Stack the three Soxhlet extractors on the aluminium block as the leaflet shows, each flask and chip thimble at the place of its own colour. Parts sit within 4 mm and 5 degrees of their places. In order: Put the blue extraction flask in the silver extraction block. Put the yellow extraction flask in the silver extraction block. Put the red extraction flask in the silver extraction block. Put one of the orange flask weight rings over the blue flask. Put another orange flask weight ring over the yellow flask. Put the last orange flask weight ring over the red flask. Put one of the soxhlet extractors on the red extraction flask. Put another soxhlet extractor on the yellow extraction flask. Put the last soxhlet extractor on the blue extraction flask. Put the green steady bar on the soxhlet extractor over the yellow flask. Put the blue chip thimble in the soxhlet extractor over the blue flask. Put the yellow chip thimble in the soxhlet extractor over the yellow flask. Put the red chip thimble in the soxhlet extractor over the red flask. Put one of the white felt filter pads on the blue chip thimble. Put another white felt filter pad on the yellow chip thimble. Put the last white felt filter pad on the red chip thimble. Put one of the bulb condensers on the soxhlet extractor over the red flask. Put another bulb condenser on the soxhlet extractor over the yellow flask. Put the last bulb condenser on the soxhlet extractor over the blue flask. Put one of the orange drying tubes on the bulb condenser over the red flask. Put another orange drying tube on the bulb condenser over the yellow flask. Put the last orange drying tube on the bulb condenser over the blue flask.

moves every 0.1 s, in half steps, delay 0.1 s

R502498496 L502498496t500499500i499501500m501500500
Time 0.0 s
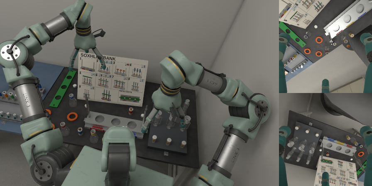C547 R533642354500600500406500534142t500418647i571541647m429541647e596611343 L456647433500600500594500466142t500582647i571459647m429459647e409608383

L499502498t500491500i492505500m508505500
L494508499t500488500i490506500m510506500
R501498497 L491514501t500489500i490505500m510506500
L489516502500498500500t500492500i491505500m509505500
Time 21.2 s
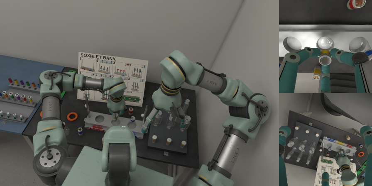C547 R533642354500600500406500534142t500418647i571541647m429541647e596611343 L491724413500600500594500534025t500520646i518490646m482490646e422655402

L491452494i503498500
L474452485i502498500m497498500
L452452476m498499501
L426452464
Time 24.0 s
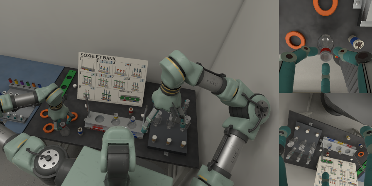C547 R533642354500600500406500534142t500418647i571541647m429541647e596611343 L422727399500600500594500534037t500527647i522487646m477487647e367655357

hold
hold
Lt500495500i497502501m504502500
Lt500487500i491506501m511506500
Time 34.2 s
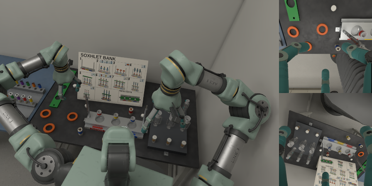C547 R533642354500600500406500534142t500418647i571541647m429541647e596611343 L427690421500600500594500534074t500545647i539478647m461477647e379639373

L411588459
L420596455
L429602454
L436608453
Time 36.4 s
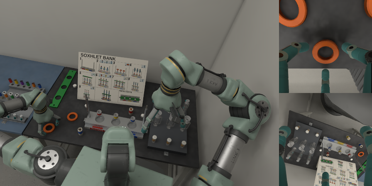C547 R533642354500600500406500534142t500418647i571541647m429541647e597611343 L398744404500600500594500534074t500545647i539478647m461477647e363657350

hold
hold
Lt500496500i496502500m504502500
Lt500488500i490506500m510506500
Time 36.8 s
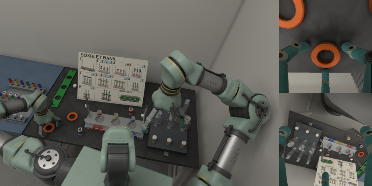C547 R533642354500600500406500534142t500418647i571541647m429541647e597611343 L398746404500600500594500534074t500545647i539477647m461477647e364657351

Lt500488500m510506500
Lt500496500i496502500m503502500
Lt500499499i497502499m503502499
Lt500495498i492505497m508505497
Lt500492497i489507496m511507496
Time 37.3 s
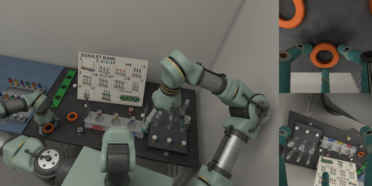C547 R533642354500600500406500534142t500418647i571541647m429541647e597611343 L398746404500600500594500534058t500536647i533481647m468481647e364657351

hold
Lt500490498i488507497m512506497
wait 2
Lm512507497
L501494497
L503478498
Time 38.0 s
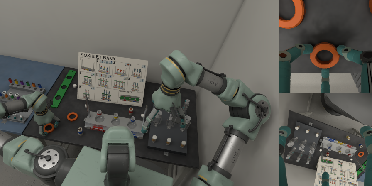C547 R533642354500600500406500534142t500418647i571541647m429541647e597611343 L398746404500600500594500533055t500534646i532482646m469482646e364657351

L508458495
L526430489
L545410477
L566400471
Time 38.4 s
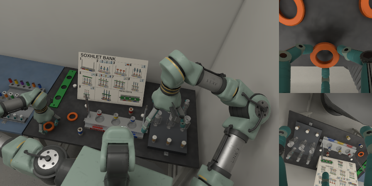C547 R533642355500600500406500534142t500418647i571541647m429541647e597611343 L401739403500600500594500534055t500534646i532482646m469482646e363656349

L579398468
L589400469
L595404472
L604412478
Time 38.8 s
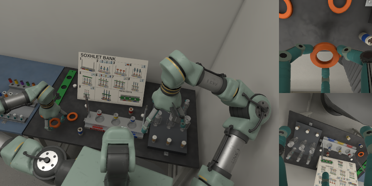C547 R533642354500600500406500534142t500418647i571541647m429541647e597611342 L414722398500600500594500534055t500534646i532482646m469482646e363655349

L611420485e546462582
L619434494e561454599
L625446505e576450608
L629464511e586456609
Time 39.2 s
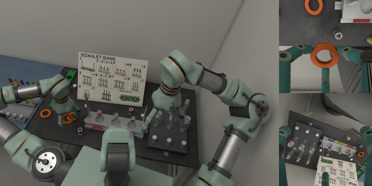C547 R533642354500600500406500534142t500418647i571541647m429541647e597610343 L434709396500600500594500533055t500534646i532482646m469482646e370649362

L633476517e600464608
L634490518e611472603
L634498518
L635504520
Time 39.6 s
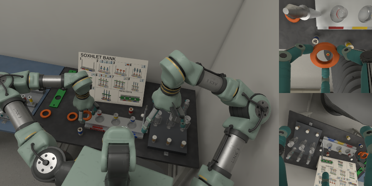C547 R533643354500600500406500534142t500418647i571541647m429541647e596611343 L457706400499600500594501534055t500534646i532482646m469482646e387642381

L634508518
L635512517
L634514516
L633516517
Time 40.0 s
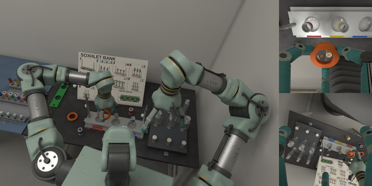C547 R533642354500600500406500534142t500418647i571541647m429541647e596610343 L480708403499600500594501534055t500534646i532482646m469482646e409641396

L632518515
L625520516
L616522513
L591522510
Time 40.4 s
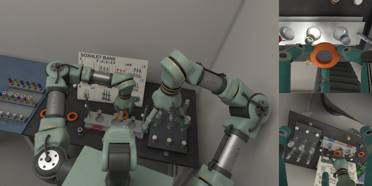C547 R534642354500600500406500534142t500418647i571541647m429541647e596610343 L503712407499600500594501534055t500534646i532482646m469482646e431644403

L565522507
L534514502
hold
hold
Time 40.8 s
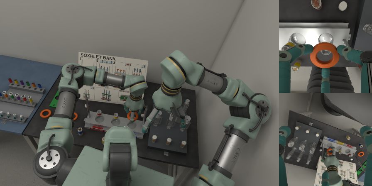C547 R534642354500600500406500534142t500418647i571541647m429541647e596610343 L514716408499600500594501534055t500534646i532482646m469482646e445647405

L499496498
hold
L501498497
L501506497
L503516498
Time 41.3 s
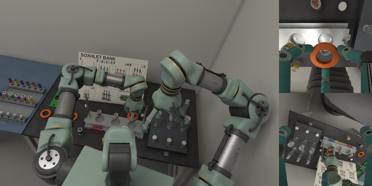C547 R534642354500600500406500534142t500418647i571541647m429541647e596610343 L515716408500600500594500534055t500534646i532482646m469482646e445647405

L502526499
L502532499
L501540497
L501546497
